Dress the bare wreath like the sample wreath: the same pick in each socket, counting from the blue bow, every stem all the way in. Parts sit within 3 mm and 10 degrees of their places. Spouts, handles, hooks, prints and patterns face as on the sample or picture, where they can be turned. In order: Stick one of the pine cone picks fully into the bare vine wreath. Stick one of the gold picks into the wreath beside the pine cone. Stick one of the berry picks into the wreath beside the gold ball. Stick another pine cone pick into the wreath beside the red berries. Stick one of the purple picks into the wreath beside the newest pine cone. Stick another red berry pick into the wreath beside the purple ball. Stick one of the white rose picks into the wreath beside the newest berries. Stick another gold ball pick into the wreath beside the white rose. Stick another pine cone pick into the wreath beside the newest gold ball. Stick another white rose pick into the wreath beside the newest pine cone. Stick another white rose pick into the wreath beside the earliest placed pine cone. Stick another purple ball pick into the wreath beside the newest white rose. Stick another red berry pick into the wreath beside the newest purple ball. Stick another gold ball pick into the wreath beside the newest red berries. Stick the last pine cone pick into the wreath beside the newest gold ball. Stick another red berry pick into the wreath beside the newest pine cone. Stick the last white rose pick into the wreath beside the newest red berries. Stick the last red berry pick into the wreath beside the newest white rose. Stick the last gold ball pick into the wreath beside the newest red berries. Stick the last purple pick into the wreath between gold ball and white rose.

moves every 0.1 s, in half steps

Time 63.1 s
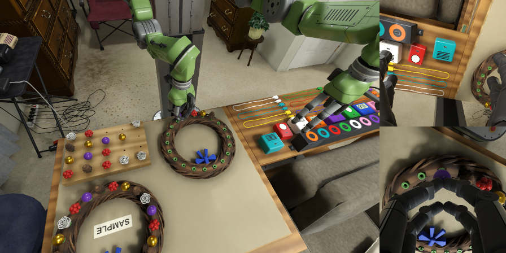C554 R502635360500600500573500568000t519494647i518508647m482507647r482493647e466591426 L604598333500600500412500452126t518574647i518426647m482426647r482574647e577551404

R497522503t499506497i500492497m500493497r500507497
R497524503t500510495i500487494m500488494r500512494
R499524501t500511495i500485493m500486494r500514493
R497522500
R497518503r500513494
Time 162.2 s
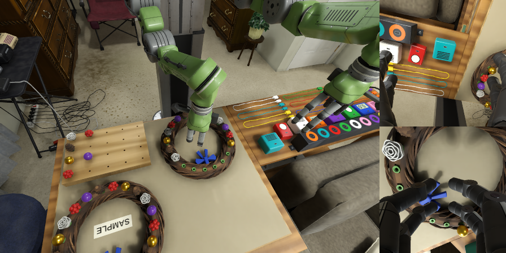C554 R514632333501600500527500596014t519485646i518515647m482515646r482484646e479588400 L604598333500600500412500452126t518574647i518426647m482426647r482574647e577551404

R385500496500514503500
R384500495501514501500
R385500496501512501500
R385500493499512501500
R388498493499514501500
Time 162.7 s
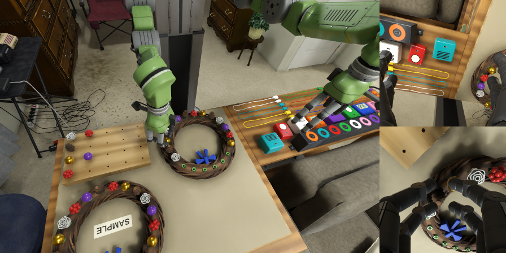C554 R484632331501600500538500593015t519485646i518515647m482516646r482484646e467590404 L604598333500600500412500452126t518574647i518426647m482426647r482574647e577551404

R388498496501514501500
R387500497501512501500
R387500495500512503500
R388500496500512503500
R390498494499514501500
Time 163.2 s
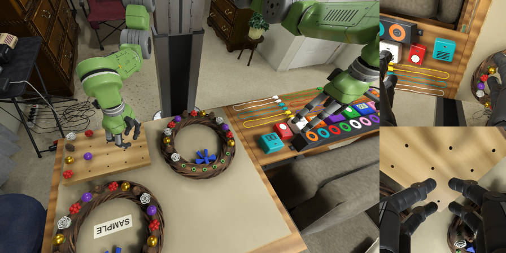C554 R454632329500600500549500587015t519485646i518515647m482516646r482484646e458590404 L604598333500600500412500452126t518574647i518426647m482426647r482574647e577551404

R390498494499514501500
R388498496501512501500
R388498496501512501500
R388498496499514501500
R390498494499514501500
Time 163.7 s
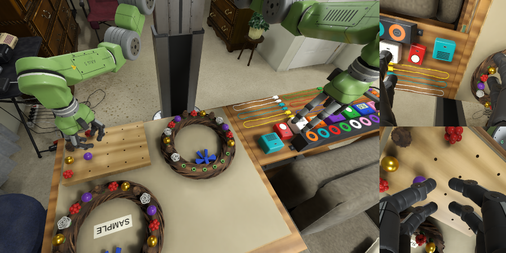C554 R424633327501600500559499581015t519485646i518515647m482516646r482484646e447587399 L604598333500600500412500452126t518574647i518426647m482426647r482574647e577551404

R393504494499512501500
R402510496500512503500
R434524499500512503500
R467530501499512501500
R492522503499508501500
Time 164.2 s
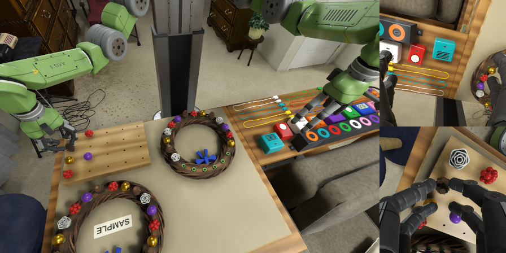C554 R403638326501600501568499574015t519485646i518515647m482516646r482484646e438584394 L603598333501600500412501452126t518574647i518426647m482426647r482574647e577551404

hold
R503498503
hold
hold
hold
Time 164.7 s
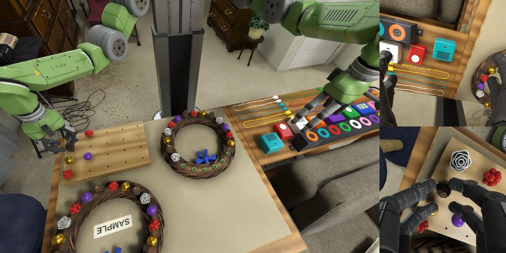C554 R403639326500600500569500573015t519485646i518515647m482516646r482484646e438585394 L604598333500600500412501452126t518574647i518426647m482426647r482574647e577551404

R503498503
hold
hold
hold
R503512503
R503526503
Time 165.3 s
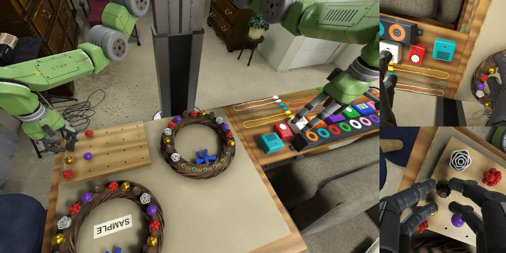C554 R403639326500600500569500573015t519485646i518515647m482516646r482484646e438585394 L604598333500600500412501452126t518574647i518426647m482426647r482574647e577551404

R501530501
R500522500t500502500i500497500m500498500r500503500
R501514501t500505500i500495500m500495500r500505500
R501506504i500495500
R501502504t500505500i500495500m500495500r500505500
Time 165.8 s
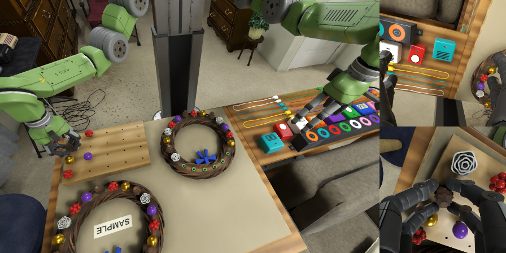C554 R403645326500600500569500573007t519488646i518512647m482512646r482488647e438586394 L604598333501600500412501452126t518574647i518426647m482426647r482574647e577551404

Rt500505500i500495500m500495500r500505500
Rt500505500i500495500m500495500r500505500
Rt500505500i500494500m500495500r500500499
Rt500501500i500497499m500498499r500502499
R501496501t500504498i500493496m500494497r500507497
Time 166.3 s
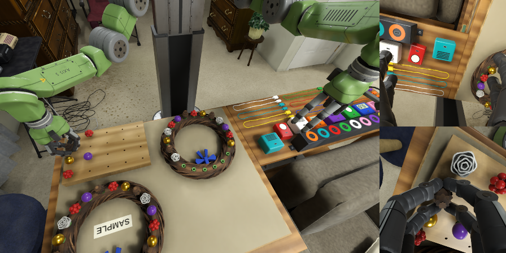C554 R403645326500600500569500573000t519493647i518508648m482508647r482490647e439587394 L604598333500600500412501452126t518574647i518426647m482426647r482574647e577551404

R501484501i500493496m500494497r500508497
R501466501t500505497i500492496m500493497r500509497
R501444504i500492497
R504428504
R521418501
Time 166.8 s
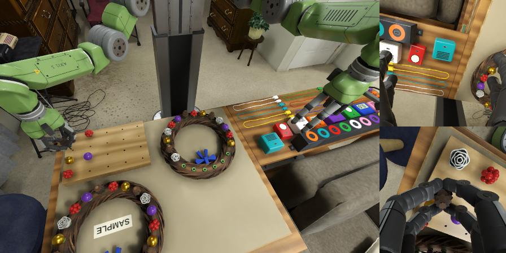C554 R403635326500600500569500573000t519494646i518507647m482507646r482493646e438584394 L604598333501600500412501452126t518574647i518426647m482426647r482574647e577551404

R544422501
R574446503
R596476503
R607494503
R610498503
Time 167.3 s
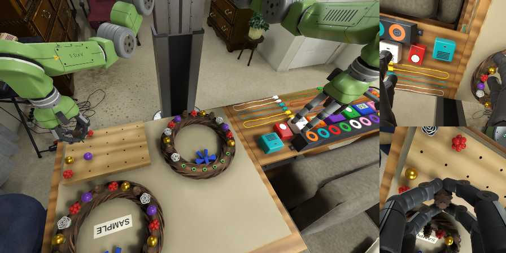C554 R423624326500600500569501573000t519494646i518507647m482507646r482493646e447584396 L604598333501600500412501452126t518574647i518426647m482426647r482574647e577551404

R609500504
R607500503
R607498503
R607496503
R607498503
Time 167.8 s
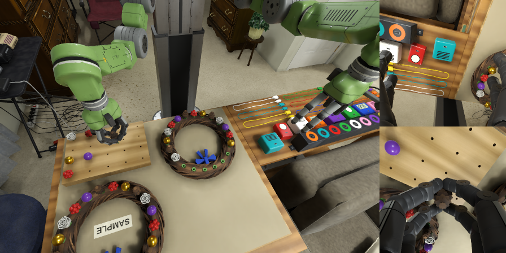C554 R452624326499600500569500573000t519494646i518507647m482507646r482493646e457586399 L604598333501600500412501452126t518574647i518426647m482426647r482574647e577551404

R607500503
R606498501
R607498503
R606498504
R607498503
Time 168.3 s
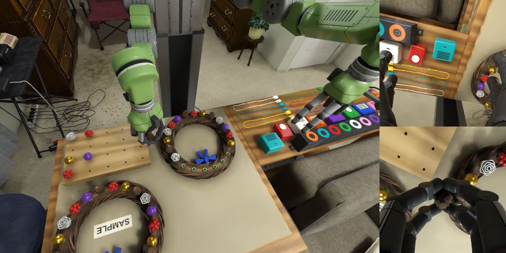C554 R480624326499600500569500573000t519494646i518507647m482507646r482493646e467586398 L604598333500600500412501452126t518574647i518426647m482426647r482574647e577551404

R605498503
R605498503
R607498503
R606498501
R605496503
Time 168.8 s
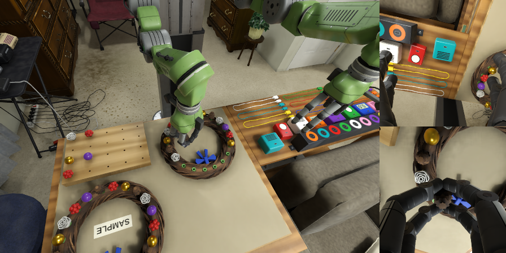C554 R509624326499600500569500573000t519494646i518507647m482507646r482493646e479585394 L604598333500600500412501452126t518574647i518426647m482426647r482574647e577551404

R605496503
R606498504
R605498503
R602498503
R593500503
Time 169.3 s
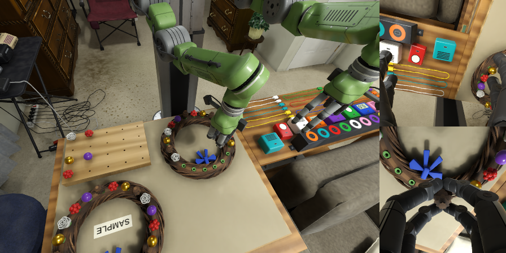C554 R537624327499600501569500573000t519494646i518507647m482507646r482493646e494578388 L604598333500600500412500452126t518574647i518426647m482426647r482574647e577551404

R568508503
R541516501
R516512501
R501504501
hold
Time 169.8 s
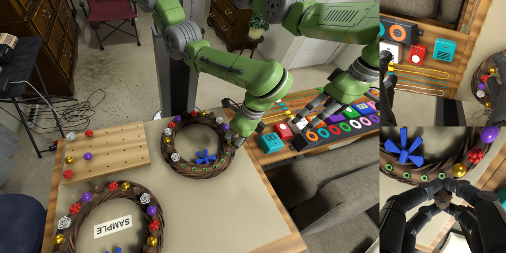C554 R548627327499600500569500573000t519494646i518507647m482507646r482493646e500574387 L604598333500600500412500452126t518574647i518426647m482426647r482574647e577551404

hold
Re496488499
hold
R496506501500502500500
R496520501500508500500
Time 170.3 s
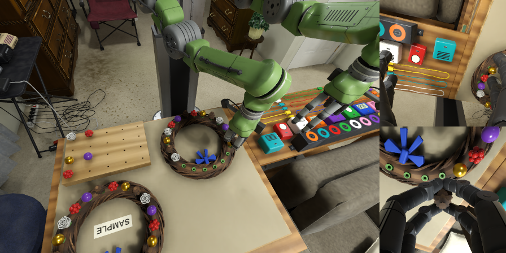C554 R548627327500600500569500572000t519494646i518507647m482507646r482493646e500574387 L604598333500600500412500452126t518574647i518426647m482426647r482574647e577551404

R496532501499512499500
R496538501499514499500
R496536501500512500500
R499528501
R499520501
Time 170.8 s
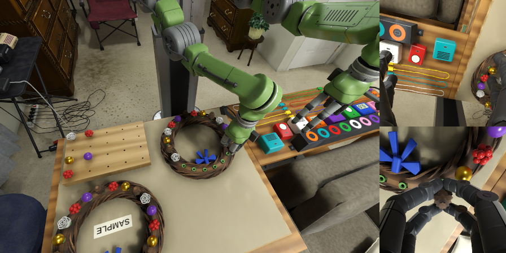C554 R548637326500600500576500565000t519494646i518507647m482507646r482493646e499576387 L604598333500600500412500452126t518574647i518426647m482426647r482574647e577551404

R499514501
R497510503t500503499i500494497m500495498r500506498
Rt500498500i500500499m500501499r500500499
Rt500493500i500506500m500507500r500494500
Rt500491500i500508500m500509500r500492500
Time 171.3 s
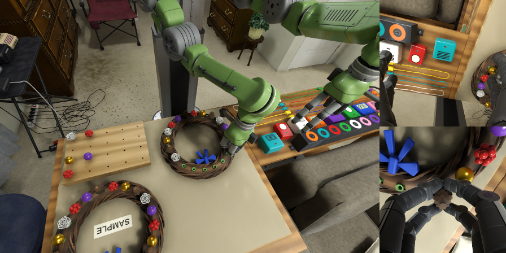C554 R548639326500600500576500565000t519492646i518508646m482508646r482492646e499576387 L604598333500600500412500452126t518574647i518426647m482426647r482574647e577551404

Rt499491501i500509501m500509501r500491501
Rt499496501i500508501m500507502
R497498503m500504501r500498500
Ri500501500m500501500
Ri500499500m500499500
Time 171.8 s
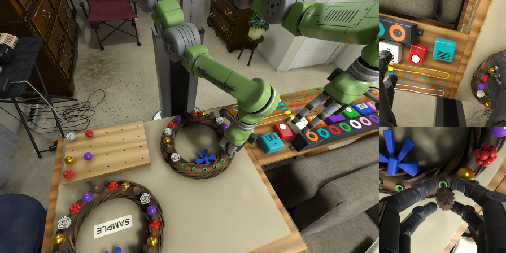C554 R548639327500600500576500565017t518484647i518518647m482517647r482484646e499576387 L604598333500600500412500452126t518574647i518426647m482426647r482574647e577551404

Ri500498500m500498500
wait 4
R494498503
hold
hold
hold
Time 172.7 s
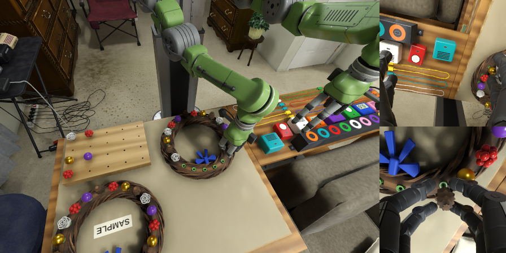C554 R547639327500600500576500565015t518484647i518516647m482516647r482484646e499576387 L604598333500600500412500452126t518574647i518426647m482426647r482574647e577551404

R499470501
R499444501t500504500i500496500m500497500r500502501
R507448496t500506500i500494500m500494500r500504501
R513470493r500505500
R514486489t500506500i500494500m500494500r500506500
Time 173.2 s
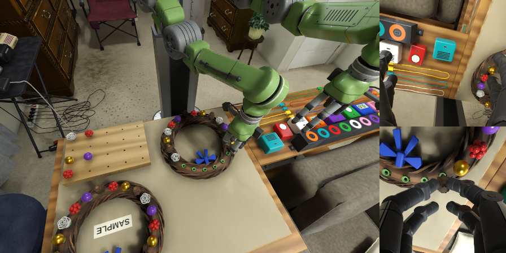C554 R549630325500600500576500565006t518489647i518511647m482511647r482487647e501573386 L604598333500600500412500452126t518574647i518426647m482426647r482574647e577551404

R511494489t500506500i500494500m500494500r500506500
R506502494t501506500i500494500m500494500r500506500
R500506500t501502499i500498499m500498499r500504499
R497510503t500505498i500492497m500493497r500507497
R494510503t500505498
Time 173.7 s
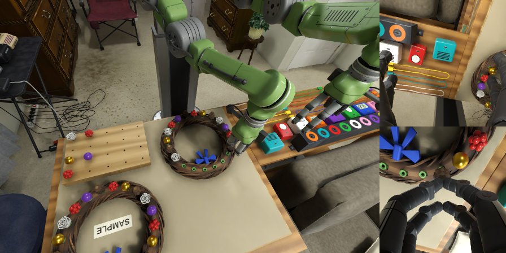C554 R551631324500600500576500565000t519494647i518507647m482506647r482493647e502571384 L604598333500600500412500452126t518574647i518426647m482426647r482574647e577551404

R493516501t500507497i500490496m500491496r500508496
R492524500t500508497i500489496m500490496r500510496
R492526500
R496524501
R494522503r500509496
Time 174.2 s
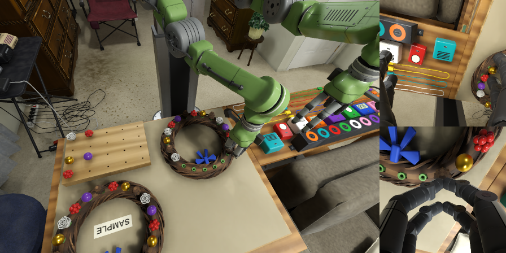C554 R551636323500600500576500565000t518495647i518507647m482505647r482494647e502571383 L604598333500600500412500452126t518574647i518426647m482426647r482574647e577551404

R496518504i500489495
hold
hold
R494512503
hold
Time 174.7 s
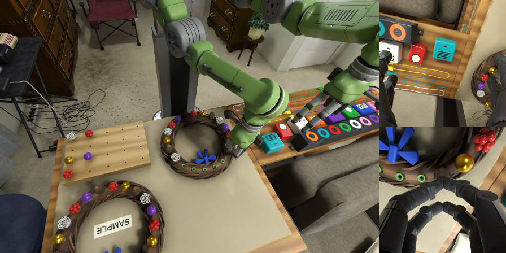C554 R551636323500600500576500565000t518495647i518507647m482505647r482494647e502571383 L604598333500600500412500452126t518574647i518426647m482426647r482574647e577551404

R493510504
R493496504
R487480504t500506497m500491496
R459474507499496499500t500502498i500494497m500496497r500504497
R425478513499494499500t500493499i500504499m500506499r500495499
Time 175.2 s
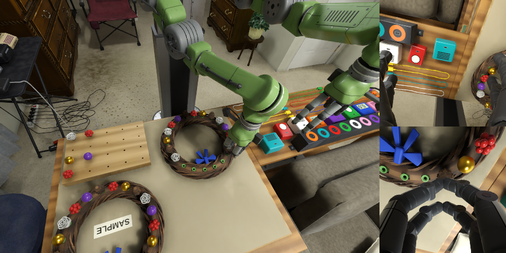C554 R548634323500600500575500566000t518495647i518507647m482505647r482493647e500574385 L604598333500600500412500452126t518574647i518426647m482426647r482574647e577551404

R400488519500494500500t500488500i500511500m500512500r500489500
R388494519500492500500t500489500m500512501r500489501
R385500519501492501500r500492501
R387502517501492501500t500497500i500504500
R388500516501494501500
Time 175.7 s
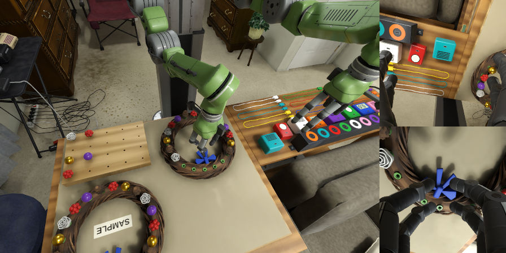C554 R520632328501600499570500571018t518483646i518517647m482517647r482483647e483586394 L604598333500600500412500452126t518574647i518426647m482426647r482574647e577551404

R388500516501494501500
R388500516500492503500
R387500517500492503500
R387498517501494501500
R387498517501494501500
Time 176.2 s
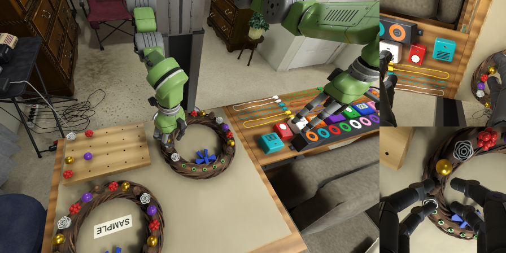C554 R491632331501600500566500575019t518482647i518518647m482518647r482482647e470591403 L604598333500600500412500452126t518574647i518426647m482426647r482574647e577551404

R387500517501492501500
R390500517501492501500
R390500517500492503500
R390500517500494503500
R390500517500494503500
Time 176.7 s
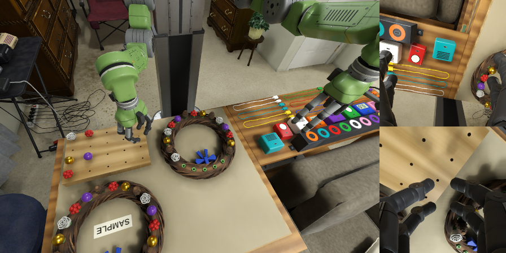C554 R462632335501600500561500580020t518482647i518518647m482518647r482482647e460592410 L604598333500600500412500452126t518574647i518426647m482426647r482574647e577551404

R390500517500492500500
R391500519500492500500
R391500519500494503500
R390498517500494503500
R391498516500492503500
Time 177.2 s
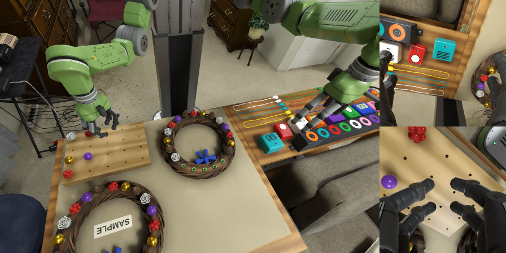C554 R433632339501600500555500583020t518482647i518518647m482518647r482482647e453591411 L604598333500600500412500452126t518574647i518426647m482426647r482574647e577551404

R397508516500492503500
R408518516501494501500e472488492 Le500502497
R439528510500494500500e480496494
R473534504499494501500e493506501
R494524503e500508503
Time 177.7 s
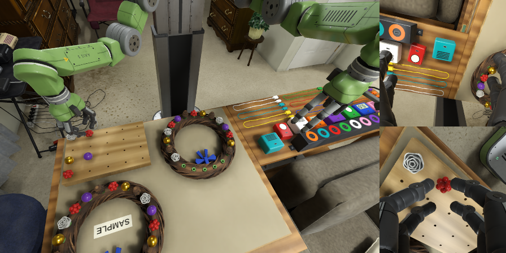C554 R413638342501600500550499587020t518482647i518518647m482518647r482482647e447590410 L603598333500600500412501452126t518574647i518426647m482426647r482574647e577552404

hold
R503498503
hold
hold
hold
R501500501
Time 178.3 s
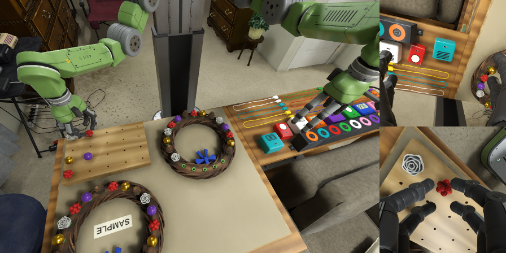C554 R413639342500600500550500587020t518482647i518518647m482518647r482482647e447590410 L604598333500600500412501452126t518574647i518426647m482426647r482574647e577552404

R503500503500498500500
R503498503
hold
hold
hold
R500514503
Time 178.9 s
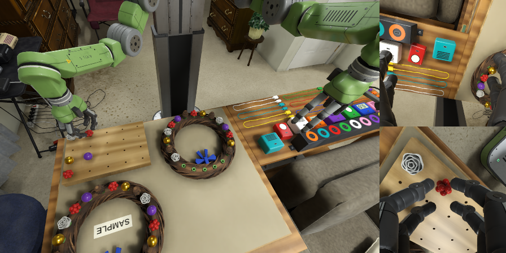C554 R413639342500600500549500587020t518482647i518518647m482518647r482482647e447590410 L604598333500600500412501452126t518574647i518426647m482426647r482574647e577552404

R501528501
R501530501
R500522503t500503500i500497500m500497500r500503500
R500514503t500505500i500495500m500494500r500505500
R500508503i500495500r500505500
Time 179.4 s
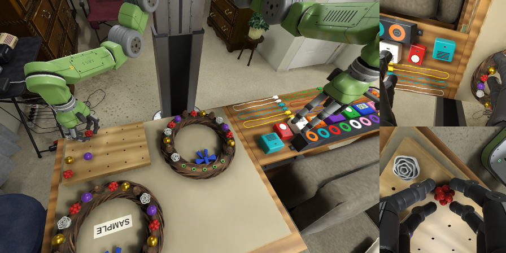C554 R413646342500600500549500587015t518484647i518516647m482516647r482484647e448592411 L604598333500600500412501452126t518574647i518426647m482426647r482574647e577552404

Rt500505500i500495500m500494500r500505500
Rt500505500i500495500m500494500r500505500
Rt500505500i500495500m500494500r500505500
Rt500505500i500499500m500493499r500501500
Rt500506499i500500499m500493498
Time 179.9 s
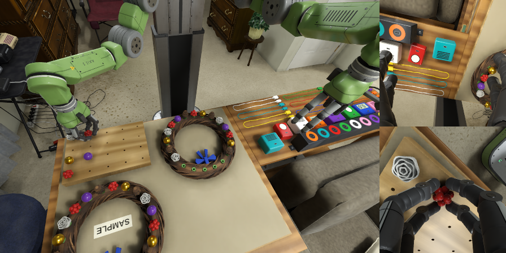C554 R413646342500600500549500587006t519490647i518512648m482511648r482489647e448592411 L604598333500600500412501452126t518574647i518426647m482426647r482574647e577552404

Rt500503499i500497499m500495498r500503499
Rt500505497i500491497m500491496r500509497
R501496501i500489496m500490495r500510496
R501484501m500490496
R500466503t499505498
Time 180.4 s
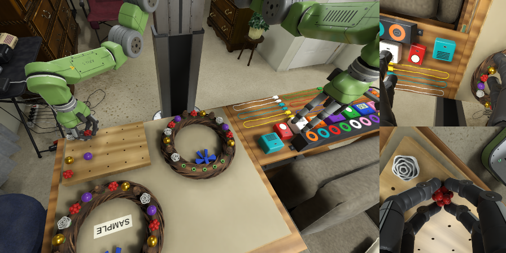C554 R414645342500600500549500587003t519491646i518510646m482509647r482490647e448592411 L604598333500600500412501452126t518574647i518426647m482426647r482574647e577552404

R500446503
R503430503
R520416497
R542416494
R575442487
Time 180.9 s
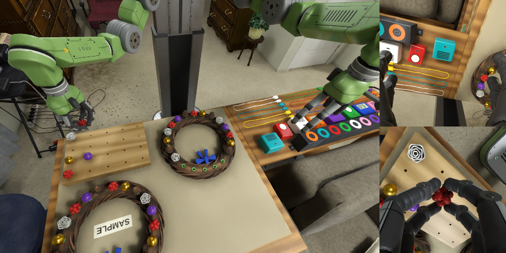C554 R417627341500600499549501587003t519491647i518510646m482508647r482490647e448586409 L604598333501600500412501452126t518574647i518426647m482426647r482574647e577552404

R600474484
R612492481e534492500 Le500502497
R613496480
R615498481
R615500481
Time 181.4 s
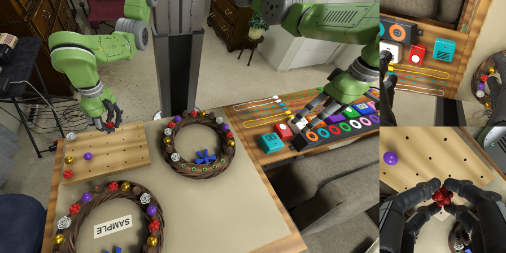C554 R446624336499600500549500587003t519491647i518510646m482508647r482490647e456584409 L604598333501600500412501452126t518574647i518426647m482426647r482574647e577552404

R613500480
R613498480
R613498480
R612498481
R612498481
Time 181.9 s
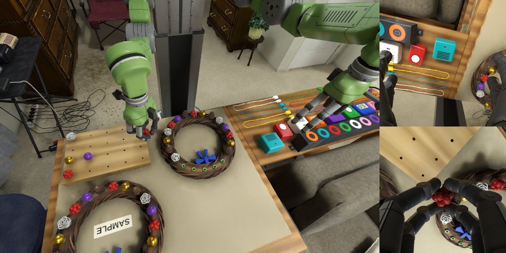C554 R476624331499600500549500587003t519491647i518510646m482508647r482490647e465585403 L604598333501600500412501452126t518574647i518426647m482426647r482574647e577552404

R612498481
R612498481
R612498481
R612496481
R612496481
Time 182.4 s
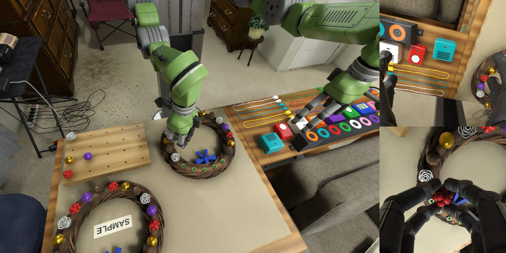C554 R506624325499600500549500587003t519491647i518510646m482508647r482490647e478582394 L604598333501600500412501452126t518574647i518426647m482426647r482574647e577552404

R610498480
R610498480
R607498480
R602500483
R576508486
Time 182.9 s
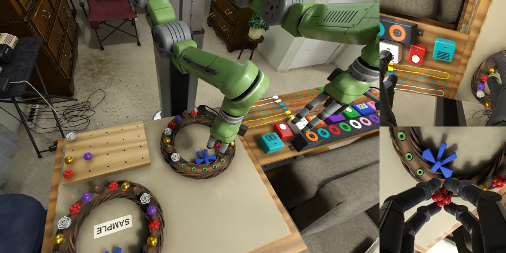C554 R535624320499600501549500587003t519491647i518510646m482508647r482490647e494573384 L604598333500600500412500452126t518574647i518426647m482426647r482574647e577552404

R547516490
R518512496
hold
hold
hold
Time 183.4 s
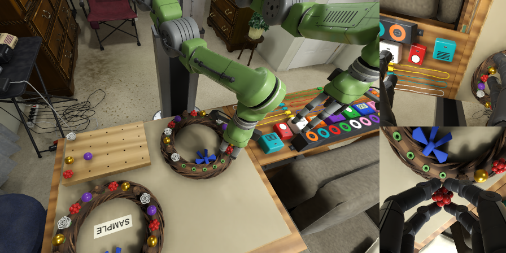C554 R542627319500600500549500587003t519491647i518510646m482508647r482490647e498570382 L604598333500600500412500452126t518574647i518426647m482426647r482574647e577552404

hold
hold
hold
R496500501
hold
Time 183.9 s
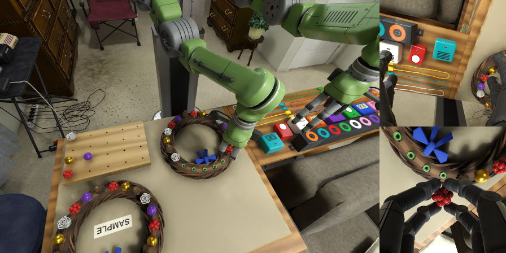C554 R542627318500600500549500587003t519491647i518510646m482508647r482490647e498570382 L604598333500600500412500452126t518574647i518426647m482426647r482574647e577552404

hold
hold
R497514503500494500500
R497532503500488500500
R496542504500486500500
